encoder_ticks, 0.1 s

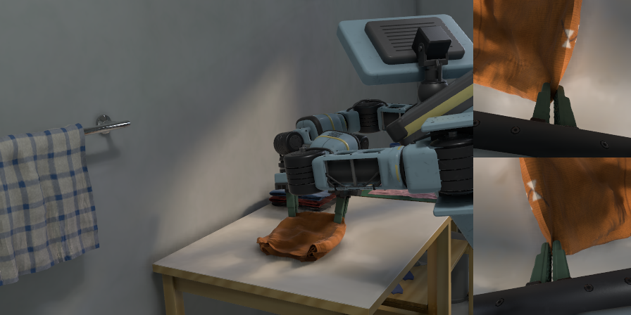R joints 126 34 -101 91 103 -75 -115, 550 -141 815, -7 18 -98, 20 97 16, 4. L joints 116 -9 -90 93 74 -101 89, 402 -111 815, 18 13 -98, -20 -97 -16, 7. Torso joints 321. Base. Camera 28 1322 1280, 42 -89 -18, -91 -41 -7
3486,2436,898,3080,3215,1198,744,4,3365,1944,1024,3107,2893,900,3057,7,321,0,0,2048

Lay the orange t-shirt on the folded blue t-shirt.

3520,2430,895,3078,3243,1177,744,4,3421,1952,1023,3119,2950,916,3064,5,320,0,0,2048
